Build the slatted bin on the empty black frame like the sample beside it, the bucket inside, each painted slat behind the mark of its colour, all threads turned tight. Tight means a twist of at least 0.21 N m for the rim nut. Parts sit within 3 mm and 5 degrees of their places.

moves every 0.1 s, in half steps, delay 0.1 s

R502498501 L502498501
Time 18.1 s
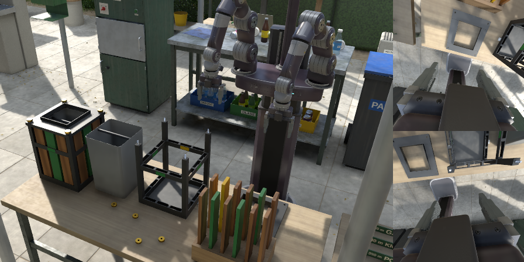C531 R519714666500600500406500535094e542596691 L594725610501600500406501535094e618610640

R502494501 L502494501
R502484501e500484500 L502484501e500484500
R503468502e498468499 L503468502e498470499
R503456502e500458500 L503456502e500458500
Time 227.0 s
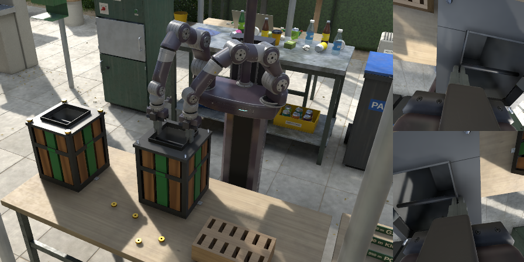C531 R457747644500600500409500542003e482632674 L498749625502600500409502542003e545645648

hold
R504500501500500500529 L502502501498500499529
hold
hold
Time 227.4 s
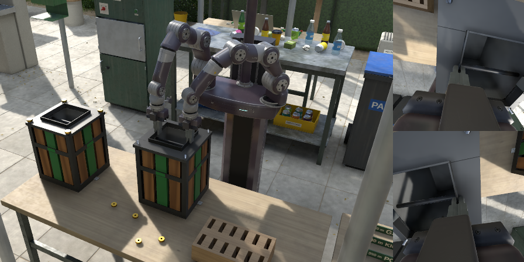C531 R458748644500600500409500542019e482633674 L497749626502600500409502542020e545645647

R503500502
R503496502500502500500 L503490502499502502500
R503488502500506500500 L503478502499504502500
R502474501500512500500 L504464501500506500500
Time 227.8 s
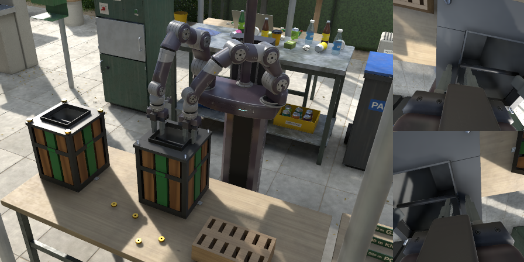C531 R458747644500600500410500543032e482633674 L497748626501600499410502543032e545645648

R502460501500520500500 L504452501500506500500
R503454499500524500500 L507454490500508500500
R504456501501522498500 L516468472500508500500
R502466501501518498500 L534480453500510500500
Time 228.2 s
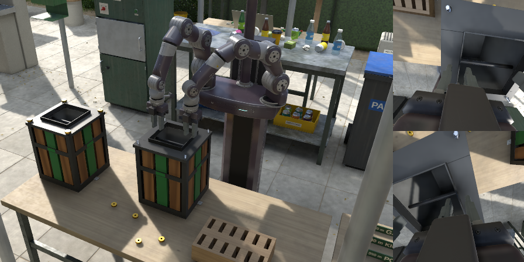C531 R458739644500600500417500556032e485628677 L498739624501600499412502548032e548640649

R500476500500512500500 L554482438500512500500
R503486499500506500500 L571482437500514500500
L586486444500516500500
L590490459499516502500
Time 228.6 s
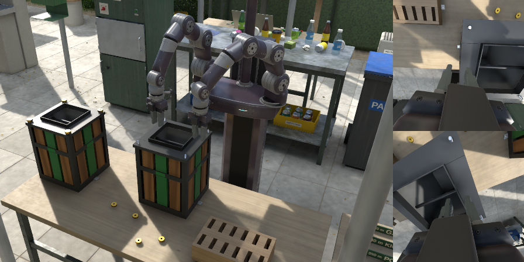C531 R458735644500600500422500562032e486626679 L511735611501600500417501556032e555636644

L579496476499512502500
L564498488500510500500
L542498495
L523500498499502497500
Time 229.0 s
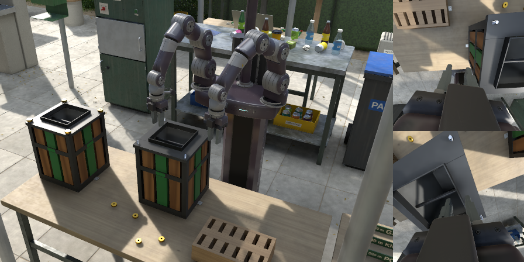C531 R458735644500600500422500562032e486626679 L526735606499600500422499563032e565632642

L510500499
hold
hold
hold
hold
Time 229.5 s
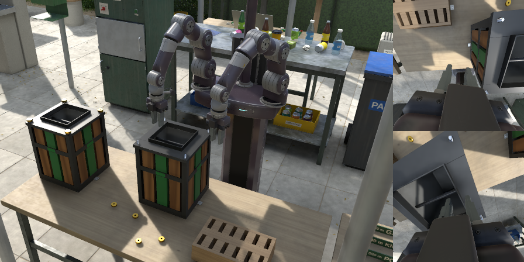C531 R458735644500600500422500562032e486626679 L528735606500600500423500564032e566631642

hold
L504498501
hold
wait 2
B501499503
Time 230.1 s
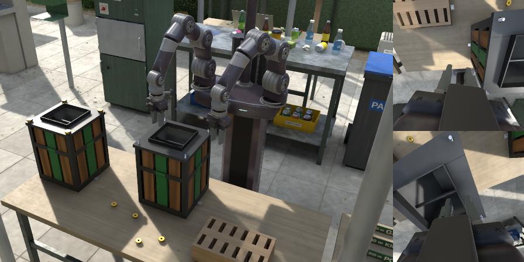C531 R458735644500600500422500562032e486626679 L528735605500600500423500564032e566631642

B504495512
B509490526
B515485539
B520481551
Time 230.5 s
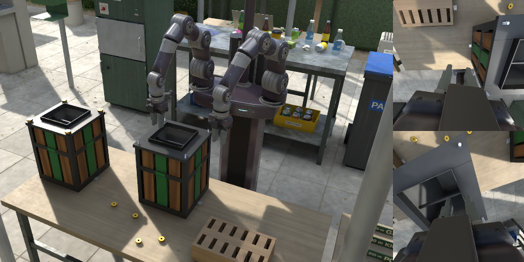C531 R458734638500600500418500558032e485626676 L530734603500600500419500559032e566631641

B523478560
B526476567
B527474571
B528473575
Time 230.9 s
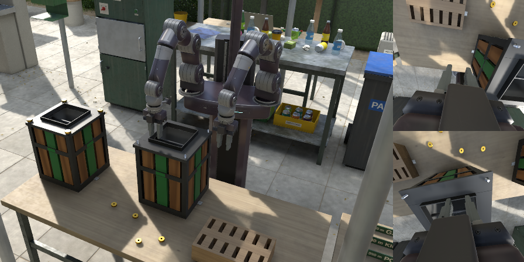C531 R459735613500600500409500542032e479626657 L536735593500600500410500543032e564631638

B528473574
B527475570
R502498501 B524477563
B521479556
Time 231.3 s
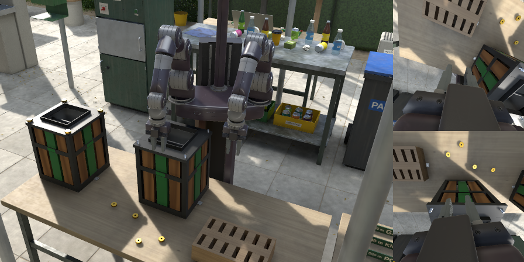C531 R466735586501600500402500521032e476626634 L546735583501600500403500522032e564631633

L504498505 B517483545
B513488533
B507493520
hold
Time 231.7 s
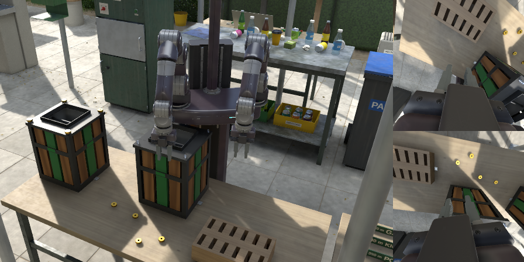C531 R472735572500600500400500508032e477626618 L552735579500600500401500510032e564631631

hold
hold
hold
hold
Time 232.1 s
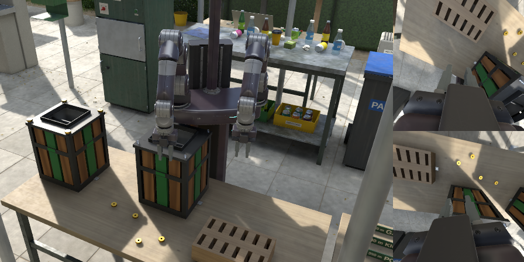C531 R473735572500600500400500508032e477626617 L553735580500600500400500510032e564631631

R495510497500500500518
R489524495
R478546490
R467568480
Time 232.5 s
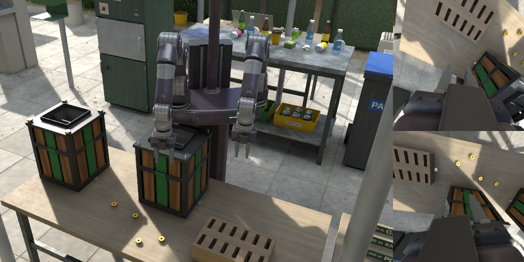C531 R471739570500600500400500508050e476628615 L553735579500600500400500510032e564631630

R459582475499502502500
R457590474
R457590474
R457590474497502501500
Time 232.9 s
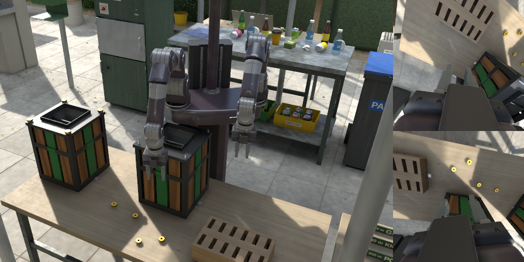C531 R462758564500600501400500509050e470640603 L553735579500600500400500510032e564631630

R457590474
R456592473
R457592474
R462594474
